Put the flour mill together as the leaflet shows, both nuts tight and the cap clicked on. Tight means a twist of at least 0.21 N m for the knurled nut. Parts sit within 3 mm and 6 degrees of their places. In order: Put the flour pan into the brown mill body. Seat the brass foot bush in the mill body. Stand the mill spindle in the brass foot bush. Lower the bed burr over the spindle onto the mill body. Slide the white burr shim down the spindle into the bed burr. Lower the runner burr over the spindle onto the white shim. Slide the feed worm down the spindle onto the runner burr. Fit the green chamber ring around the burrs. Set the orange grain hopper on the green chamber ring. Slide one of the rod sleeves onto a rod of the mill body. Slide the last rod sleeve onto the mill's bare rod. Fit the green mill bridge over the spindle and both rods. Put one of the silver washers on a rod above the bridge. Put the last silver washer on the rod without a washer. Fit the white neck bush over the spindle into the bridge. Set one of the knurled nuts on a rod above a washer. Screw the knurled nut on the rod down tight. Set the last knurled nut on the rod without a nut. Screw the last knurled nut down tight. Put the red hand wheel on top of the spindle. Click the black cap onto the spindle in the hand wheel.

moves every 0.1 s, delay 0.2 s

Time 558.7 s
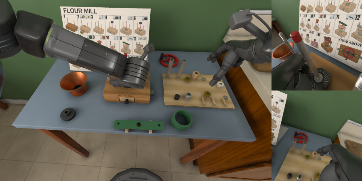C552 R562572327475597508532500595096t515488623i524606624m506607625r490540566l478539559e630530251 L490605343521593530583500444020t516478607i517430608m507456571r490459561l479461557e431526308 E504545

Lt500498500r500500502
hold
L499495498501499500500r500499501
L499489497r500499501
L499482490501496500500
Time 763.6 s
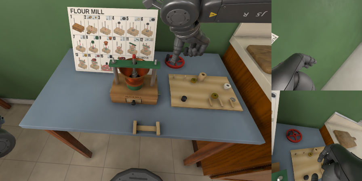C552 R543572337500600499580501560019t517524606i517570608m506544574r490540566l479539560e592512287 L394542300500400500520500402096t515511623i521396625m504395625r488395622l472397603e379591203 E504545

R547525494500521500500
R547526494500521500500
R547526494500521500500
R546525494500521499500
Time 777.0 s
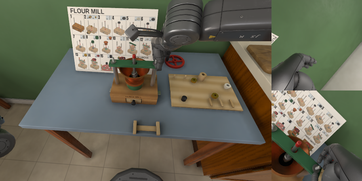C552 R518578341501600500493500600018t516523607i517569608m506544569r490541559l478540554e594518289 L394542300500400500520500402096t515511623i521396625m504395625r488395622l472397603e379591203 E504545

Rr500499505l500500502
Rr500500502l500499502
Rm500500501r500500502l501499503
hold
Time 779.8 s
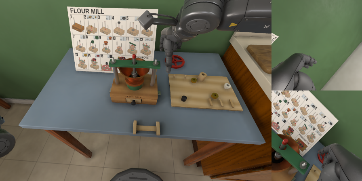C552 R525572342501600500493500600072t515488623i515606624m506544574r490540566l479539559e600517285 L394542300500400500520500402096t515511623i521396625m504395625r488395622l472397603e379591203 E504545

R518506501500505502500t500513502i500492502
R534512502501509504500t500515501i500489502
R546516502502512505500t500512500i500487500
R556519503503515506500t500510500i500489500e538518474
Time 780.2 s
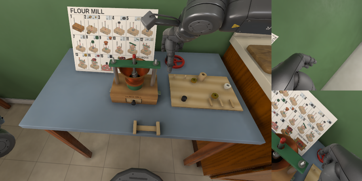C552 R528573342500600500496499600063t515495624i515602625m506544574r490540566l479539559e602518284 L394542300500400500520500402096t515511623i521396625m504395625r488395622l472397603e379591203 E504545

R560521503503517507500t500511500i500490500e537519471
R561522503502517507500t500511500i500489500
R561522502502517507500t500504500i500489500
R561522502502517507500t500502500i500496500
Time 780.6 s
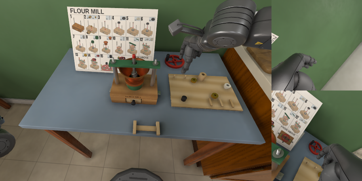C552 R549581344492600505517497599037t515512625i515585626m506544574r490540566l479539559e618527273 L394542300500400500520500402096t515511623i521396625m504395625r488395622l472397603e379591203 E504545

R561523503503517507500t500502500i500497500
R561522503503517507500
R561523503503517507500t500501499i500496499e520520469
R560522503502517507500t500506499i500492499m500500498r500500498l500501499e515515472
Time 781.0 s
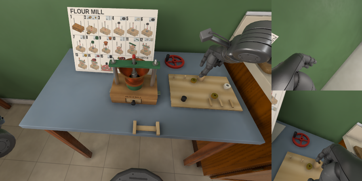C552 R571589345484598511538496593029t515517625i515577626m506544574r490540566l479539559e628537261 L394542300500400500520500402096t515511623i521396625m504395625r488395622l472397603e379591203 E504545

R560522503502517507500t500501500i499500500m500499500r501500500l500500501
R558521503502516506500i500502500m500500501l500500501
R556522503503516506500r500500501
R544523502502513505500
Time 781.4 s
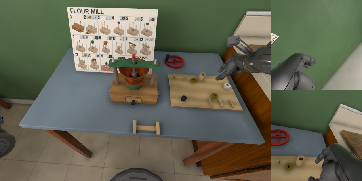C552 R593597346478596518557498582024t515520624i515573625m506543573r490540566l479539559e633542250 L394542300500400500520500402096t515511623i521396625m504395625r488395622l472397603e378591203 E504545

R530523501501509503500
R514521501
R505517501
R500510500501500500500
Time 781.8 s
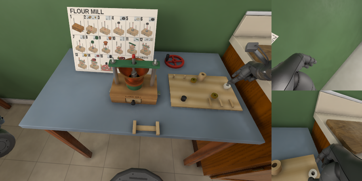C552 R608605347475594523569500573026t515519624i515575625m506544574r490540566l479539560e634546247 L394542300500400500520500402096t515511623i521396625m504395625r488395622l472397603e378591203 E504545

hold
hold
hold
hold
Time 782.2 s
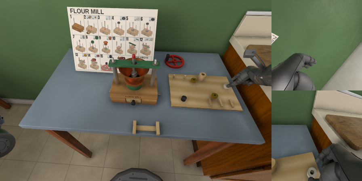C552 R609610347475594524569500572026t515519624i515575625m506544574r490540566l479539560e635547247 L394542300500400500520500402096t515511623i521396625m504395625r488395622l472397603e378591203 E504545

hold
hold
R498499501
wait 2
R500500501
hold
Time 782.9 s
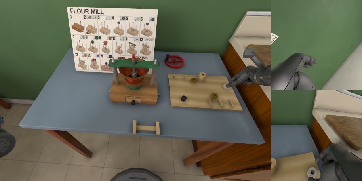C552 R609610347475594524569500572026t515519624i515575625m506544574r490540566l479539560e634547247 L394542300500400500520500402096t515511623i521396625m504395625r488395622l472397603e378591203 E504545

hold
R500506500t500503500
R500512500t500507499i500495500m500500499r500500499l500500499
R500516499t500502500i500499500m500499500r500500499l501500500
R500513500t500499500r500499500
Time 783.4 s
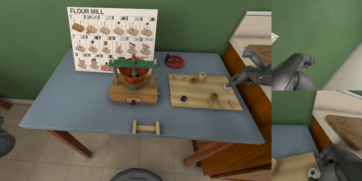C552 R609611348475594524569500572024t515520624i515575625m506544574r490540566l479539560e634548248 L394542300500400500520500402096t515511623i521396625m504395625r488395622l472397603e378591203 E504545

R500508500r500500501
Rt500498500
Rm500501500
Rt500503500i500498500
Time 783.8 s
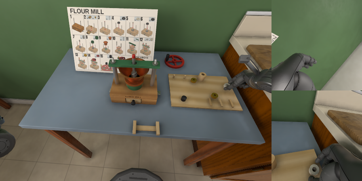C552 R609616347475594524569500572022t515521624i515574625m506543574r490540566l479539560e634548248 L394542300500400500520500402096t515511623i521396625m504395625r488395622l472397603e378591203 E504545

Rt500505500i500496500
Rt500505500
Rt500504500i500496500
Rt500504500i500497500
Rt500504500i500496500
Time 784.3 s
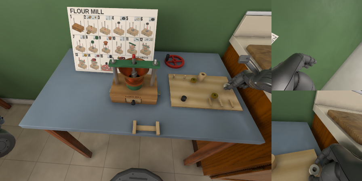C552 R609616347475594524569500572017t515525624i515570625m506544574r490540567l479539560e634548248 L394542300500400500520500402096t515511623i521396625m504395625r488395622l472397603e378591203 E504545

Rt500504500
Rt500501500i499500500
Rt501506498i501494498m500500499r500500498l500500499
R500500500t501513496i502487496m500500497r500500497l500500497
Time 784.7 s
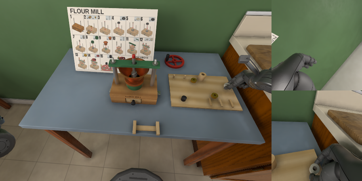C552 R609615348475594524569500572013t515528625i515568625m506544574r490540567l479539560e634548248 L394542300500400500520500402096t515511623i521396625m504395625r488395622l472397603e378591203 E504545

Rt501516495i502484495r500500497
Rm500500497r500500497l501500497
Rm500500497r500500497
Rm500500497r500500497l501501498
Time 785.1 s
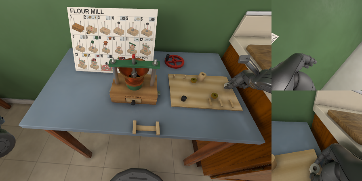C552 R609616347475594524569500572010t515530624i516566624m506544572r490540564l479539557e634548248 L394542300500400500520500402096t515511623i521396625m504395625r488395622l472397603e378591203 E504545

Rt502514496m500500497r500500497l500500498
Rm500500497r500500497l500500498
hold
Rm500500497r500501498l500501498
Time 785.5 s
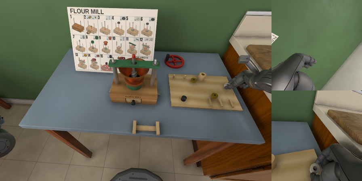C552 R609616347475594524569500572010t514530624i515566624m507544568r490540560l479539555e634548248 L394542300500400500520500402096t515511623i521396625m504395625r488395622l472397603e378591203 E504545

hold
hold
Rt501507498i501493498
Rt500501500i501500500m500500501r500499501l500499501
Rt500499500i500501500
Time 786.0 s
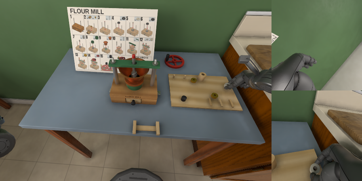C552 R609616347475594524569500572010t514530624i515566624m507544564r491541558l479540552e634548248 L394542300500400500520500402096t515511623i521396625m504395625r488395622l472397603e378591203 E504545

Rt500498500i500501500
Rt500498500i499502500
Rt500498500i500502500
Rt501492500i500506500m500500504r500500502l500500502
Rm500500506r500500503l500500503
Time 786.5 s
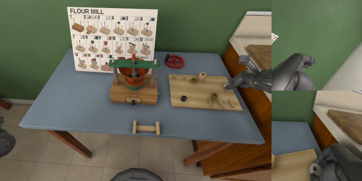C552 R609616347475594524569500572015t514527624i515569625m507544565r491540559l479539553e634548248 L394542300500400500520500402096t515511623i521396625m504395625r488395622l472397603e378591203 E504545

Rt501494500m500500506l501499503
Ri500501501m500500505r500500502l500500502
Rr500500502l500500502
Rt500499500l500500502
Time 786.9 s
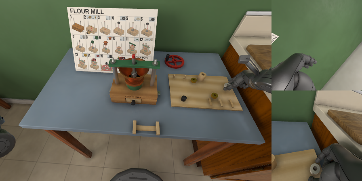C552 R609616347475594524569500572025t515520624i515575625m507544572r491540561l479539556e634548248 L394542300500400500520500402096t515511623i521396625m504395625r488395622l472397603e378591203 E504545

R500499500r500500502
Rl500500502
Rr499500502
hold
R500496500r500501501
R500490500r500501501
R500485500
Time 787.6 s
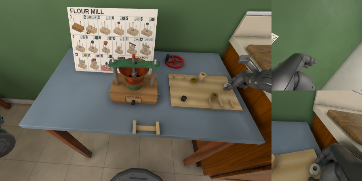C552 R609615347475594524569500572026t515519624i515575626m507544574r490540565l478539559e634548248 L394542300500400500520500402096t515511623i521396625m504395625r488395622l472397603e378591203 E504545

R499484500e500493499
R499488500
R499493501
hold
